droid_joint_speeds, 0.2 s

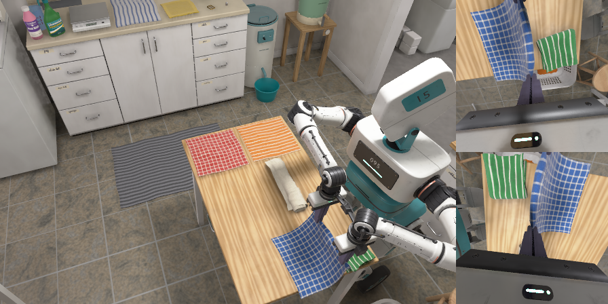R joints 117 6 -99 87 117 -86 -3, 410 33 920, 0 0 -100, 99 -16 0, 2. L joints 119 45 -103 103 111 -93 -42, 438 206 921, 0 0 -100, -99 16 0, 2. Torso joints 227. Base. Camera 1053 468 2077, -32 -58 -75, -88 48 1

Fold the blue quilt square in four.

[0.16, -0.01, 0.17, -0.07, 0.15, -0.21, 0.02, 0.99, 0.18, 0.02, 0.14, -0.04, 0.18, -0.24, 0.01, 0.99, 0.001, 0.000, 0.000, 0.00]
